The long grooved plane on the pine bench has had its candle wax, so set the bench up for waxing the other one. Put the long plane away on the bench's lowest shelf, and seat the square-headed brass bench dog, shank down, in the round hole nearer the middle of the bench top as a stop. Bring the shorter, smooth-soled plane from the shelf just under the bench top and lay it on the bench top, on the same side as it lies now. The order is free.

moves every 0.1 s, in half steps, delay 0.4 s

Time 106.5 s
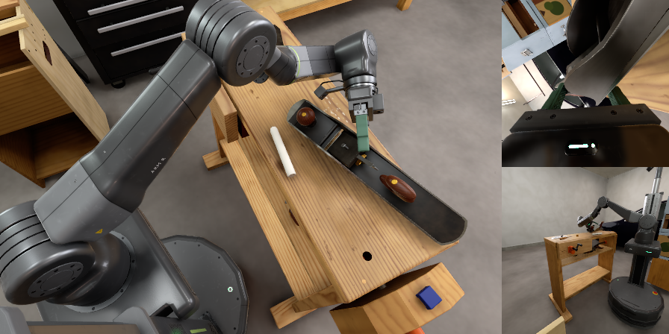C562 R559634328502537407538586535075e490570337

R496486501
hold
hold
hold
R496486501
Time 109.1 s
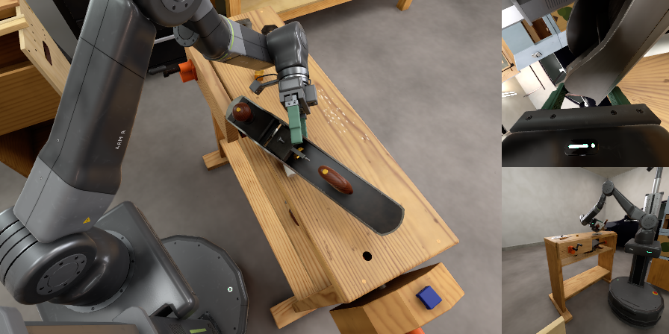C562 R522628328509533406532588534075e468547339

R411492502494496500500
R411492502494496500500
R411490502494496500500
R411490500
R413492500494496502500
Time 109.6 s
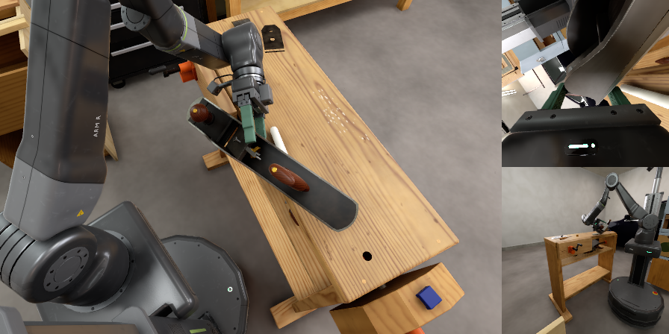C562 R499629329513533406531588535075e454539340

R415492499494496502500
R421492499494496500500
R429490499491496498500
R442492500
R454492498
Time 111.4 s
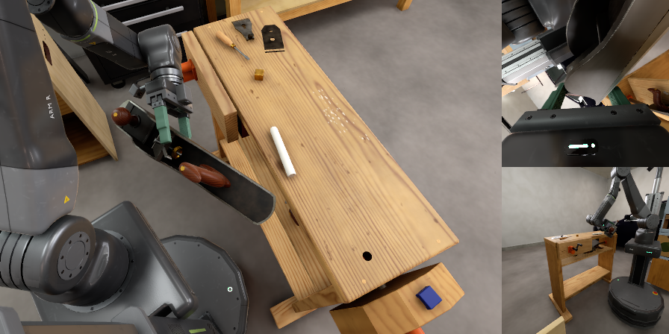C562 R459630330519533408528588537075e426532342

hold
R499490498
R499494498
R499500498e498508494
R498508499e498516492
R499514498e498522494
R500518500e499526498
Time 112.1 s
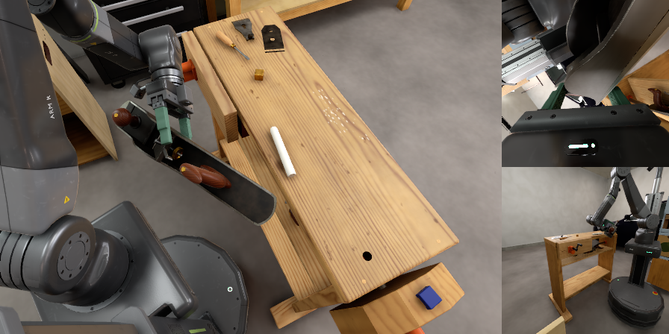C562 R460630330519533408528588537075e426532342

R500526500e499534498
R498532499e499540498
R498538499e499544498
R499542498e501548502
R500548500e502550506
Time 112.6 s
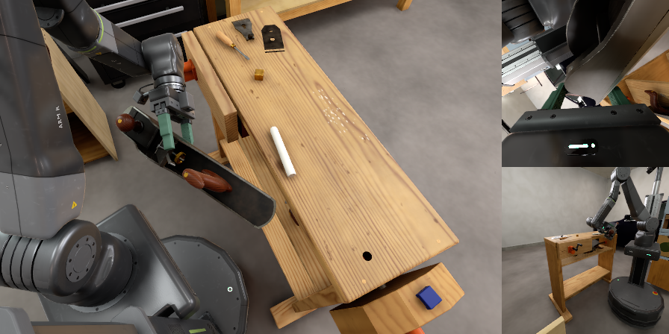C562 R460636330519534408528588538075e426538341

R499544498e501548504
R499538498e500544500
R499532498e499542496
R500536500e499544498
R498536501e499544498
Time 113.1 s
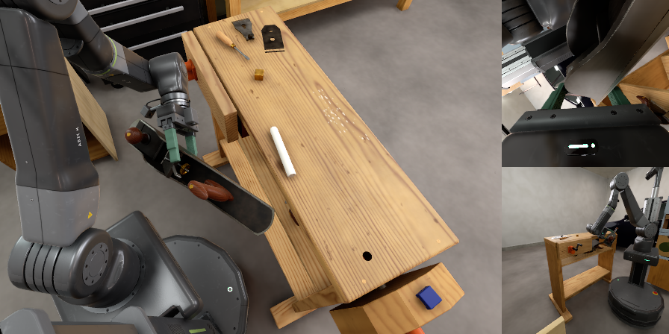C562 R460650330519534408528588538075e426551342

R498536501e499542498
R499534498e499542496
R499534498e499542498
R499534498e499542498
R498532501e499542496
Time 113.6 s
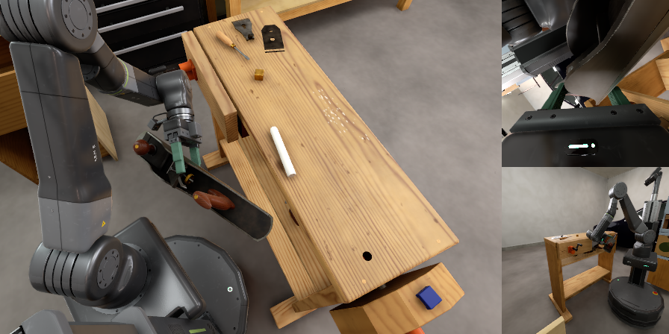C562 R460663330519534408528588538075e426564343

R500534500e499542496
R500536500e499542498
R499536498e499544498
R499532498e499540496
R500532500e499542496
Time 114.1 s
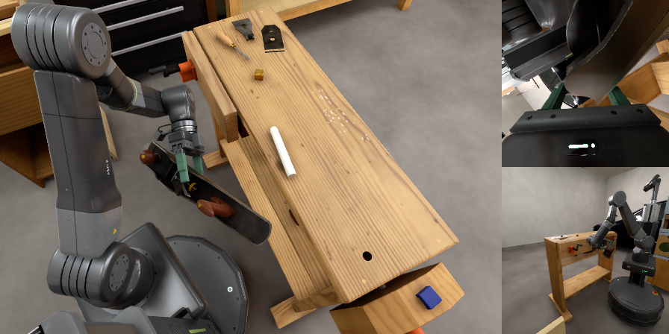C562 R460675330519534408528588538075e426576342

R500534500e499542498
R498536501e499544498
R498536499e499542498
R499534498e499542498
R500536500e499544498
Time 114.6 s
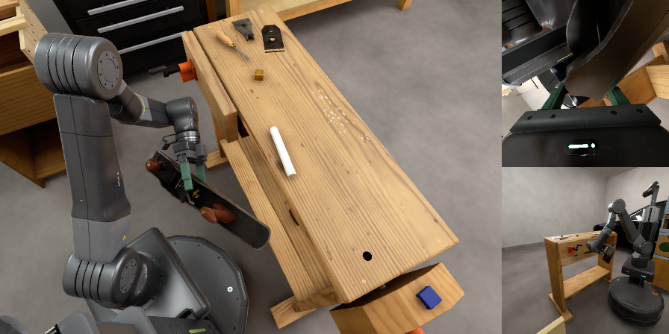C562 R460687330519534408528588538075e426589342

R500534500e499542498
R498536501e499544498
R499536498e499542498
R500536500e499542498
R500532500e499542496
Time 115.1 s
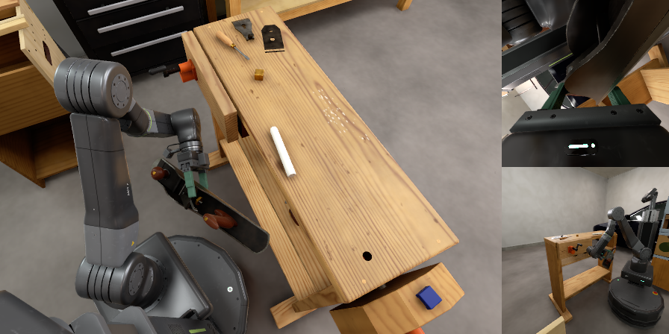C562 R460700329519534408528588538075e426601342

R498532501e499542496
R498534501e499542498
R500536500e499542498
R500534500e499542496
R499528498e498538494
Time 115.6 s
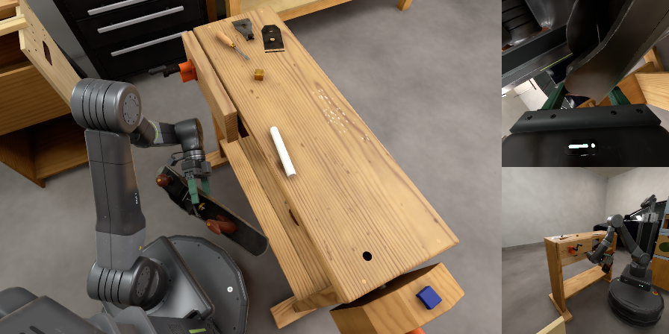C562 R460713330519534408528588538075e427614342

R499522498e497536488
R500518500e498528492
R500512500e501524502
R498504501e502514506
Re501508504
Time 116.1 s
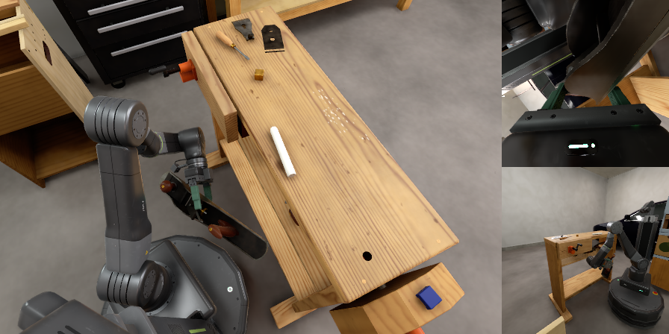C562 R460725330519534408528588538075e426626342

R500492500
R500490500
hold
hold
hold
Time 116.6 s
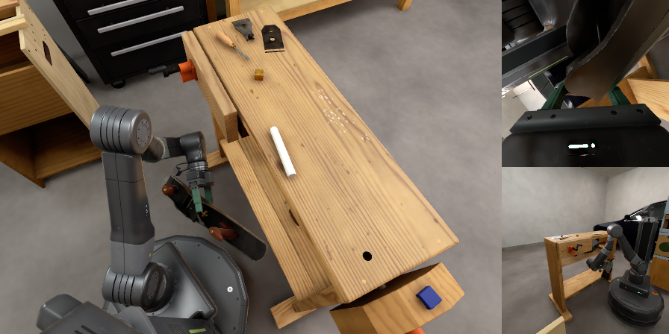C562 R459730330519533408528588538075e426632341

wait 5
R501492502
R504498505
R508508512
R512518520494498500500
R516528527
R519538532
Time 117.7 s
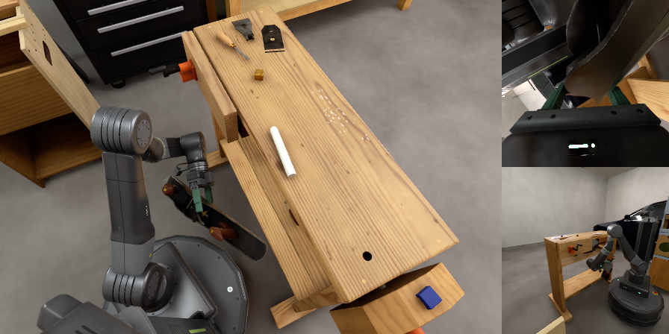C562 R460730330519533407528588537075e426632342

R525548539
R526554542
R527554544
R527554544494498500500
R529552546
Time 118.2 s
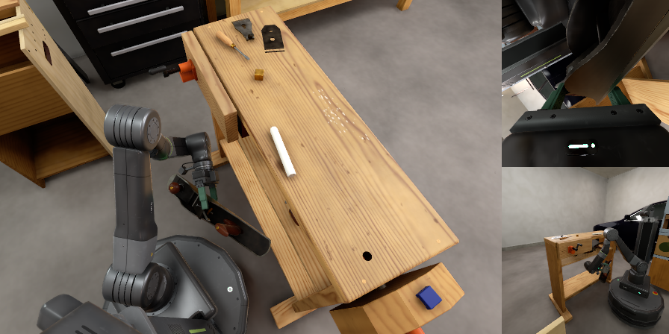C562 R463739336519533408528588537075e429640350

R531550545495498497500
R532546547495498497500
R532544549
R535540550
R537536550495498497500
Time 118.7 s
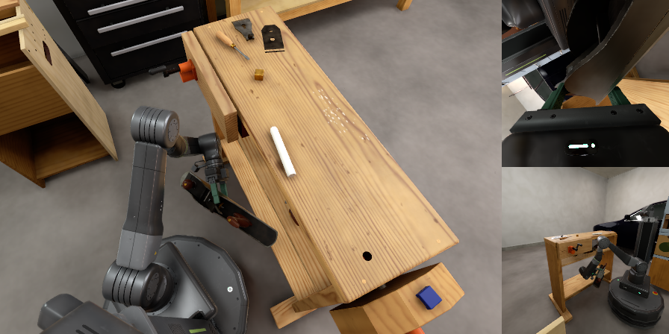C562 R471757348520533408527588538075e435658362

R537532552
R537530552497498497500
R539528551
R541524549497498497500
R542520546499496496500
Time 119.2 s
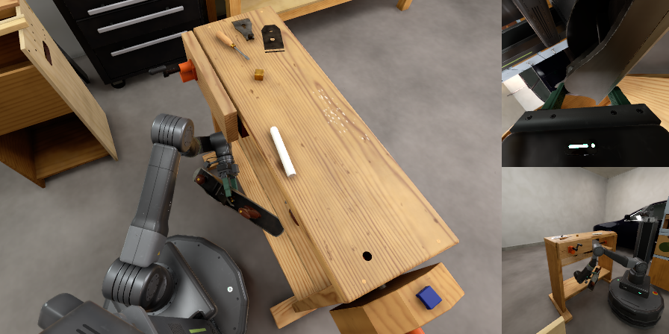C562 R480772361521533408528588538075e441676370

R543516542500496494500
R544510538500498494500
R543506536500500494500
R545504533502498493500
R544502531504496493500
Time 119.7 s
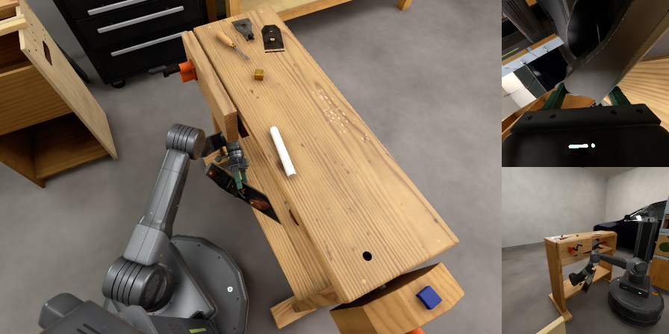C562 R490783374523536409529587541075e446694374

R541504526504498491500
R534504524504500491500
R523506514502498493500
R512504507502498493500
R505502503502500493500
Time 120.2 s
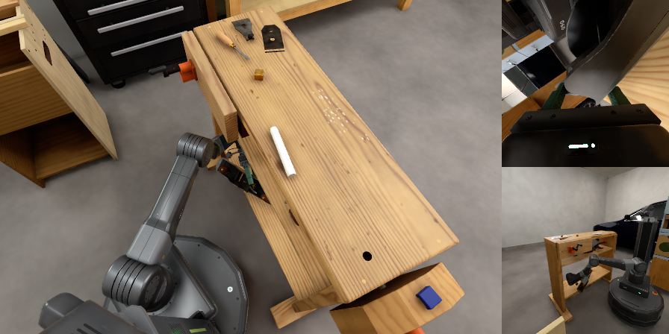C562 R502789383526540412532582547075e451706374

R502498501500500494500
hold
hold
R500496500502500493500
R498494499507500490500
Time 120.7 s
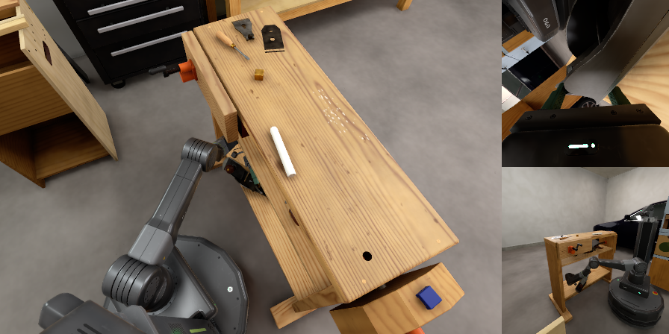C562 R507794386528545415535577553075e453712374

R496494495515500486500
R493494491520500482500
R491494490526500480500
R490494488529500477500
R489496489531500477500
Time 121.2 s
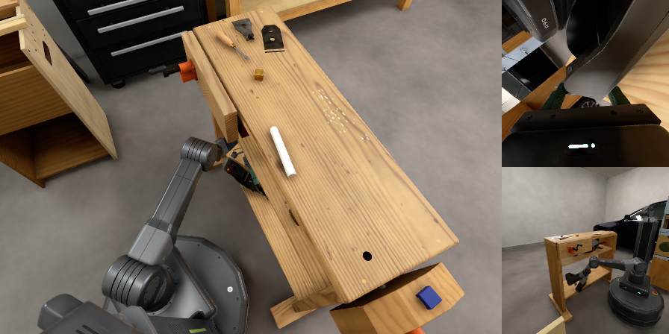C562 R507794386529546416537576554075e453710374

R489496489531500477500
R489498489531500479500
R489500489531498479500
R489502489529498479500
R489502491528498482500
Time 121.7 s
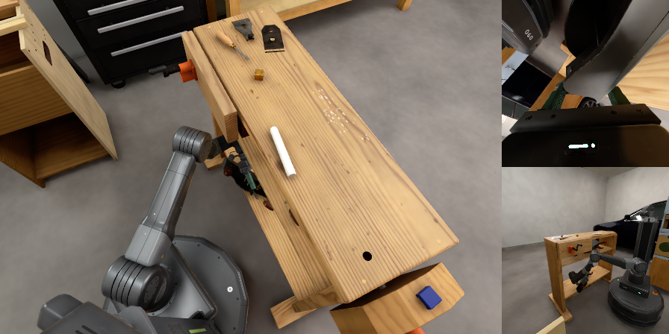C562 R505794382538558428548555569075e451692372

R490502493527498484500
R490502493523498485500
R490502493521498486500
R495502495520500488500
R511500501514508492500
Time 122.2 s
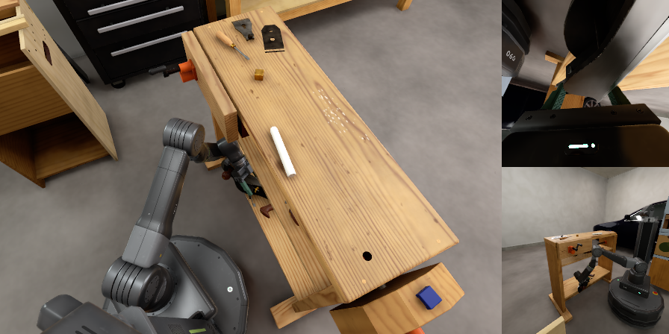C562 R503795378550567445555524580075e447679369

R527498509507518496500
R539496512503526497500
R544508508508526498500
R533494507508520498500
R524492506504514499500
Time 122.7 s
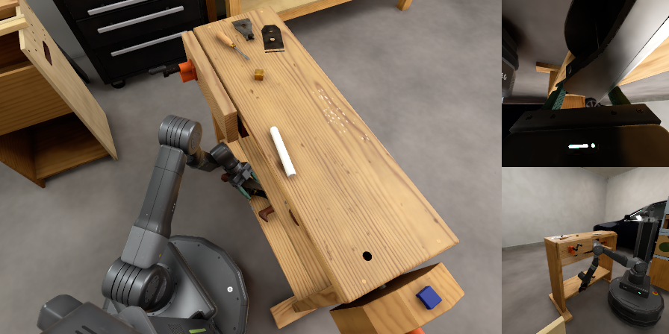C562 R502797377557569457557504582075e447674368

R516492506
hold
hold
R500492500
R503504497499502498521
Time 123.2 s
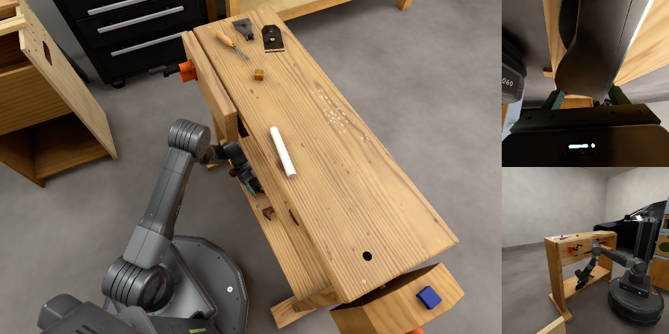C562 R510797379549571450571501571077e453679367

hold
hold
R501504498
hold
hold
hold
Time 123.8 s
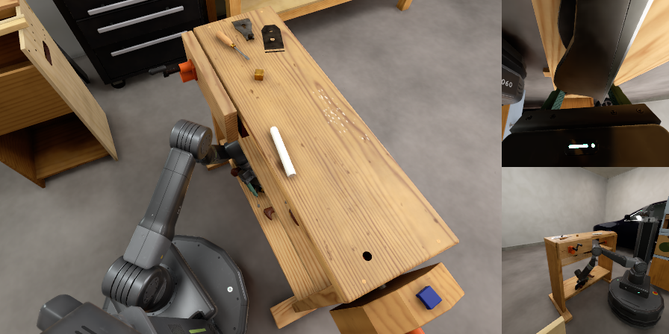C562 R511797379549571449572500570077e453680368

hold
hold
hold
R499500502
hold
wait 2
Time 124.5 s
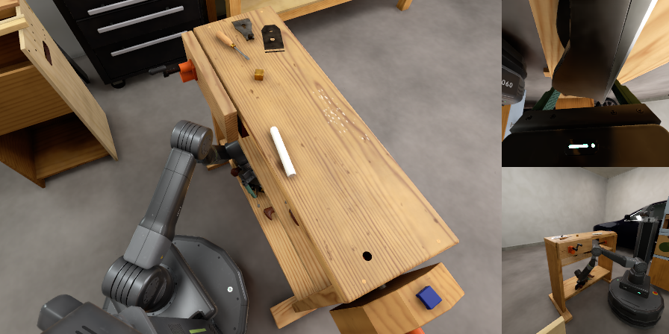C562 R511798379549571449572500569098e454680368

R499488502
R495472504
R489448499
R484434486
R477442455
R474462422
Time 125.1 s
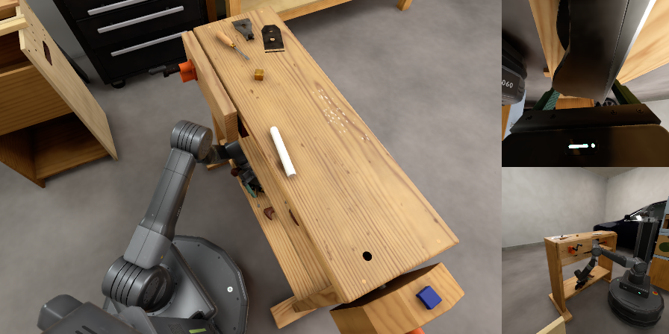C562 R511797380549571449572500569098e453680368

R473474404
R474478399500500500496
R478478398502500501500
R484476399503498503488
R493472400504498505500
